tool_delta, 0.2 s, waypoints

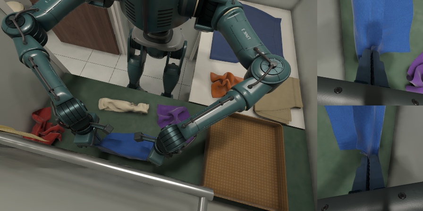R -217 597 75, 3 97 -25, 3 -25 -97, 2. L 8 600 28, -23 96 -14, 43 23 87, 2. Base. Camera 1530, 4 93 36, 100 -5 0

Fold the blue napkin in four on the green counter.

R502505482498500510504 L494497481503502493498 B500500500
